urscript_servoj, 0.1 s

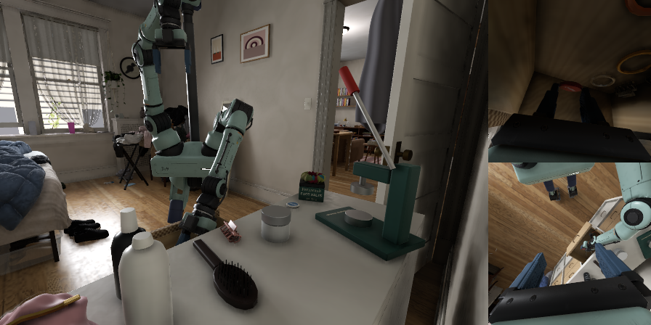R joints -54 22 -7 60 -16 107 42, 297 22 1226, 0 0 -100, 0 100 0, 94. L joints 10 65 6 80 -45 -5 -2, 567 106 676, 55 -32 -77, 51 86 0, 42. Torso joints 312. Camera 1122 272 1070, -98 0 -20, 0 100 1
servoj([-0.9411, 0.3896, -0.1260, 1.0555, -0.2875, 1.8669, 0.7384]) # right
rq_move(0) # right
servoj([0.1668, 1.1386, 0.1117, 1.3925, -0.7820, -0.0871, -0.0337]) # left
rq_move(142) # left
set_torso([0.312])

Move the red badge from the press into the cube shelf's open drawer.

servoj([0.1979, 1.2874, 0.1361, 1.2450, -0.8101, -0.0872, -0.0536]) # left
rq_move(158) # left
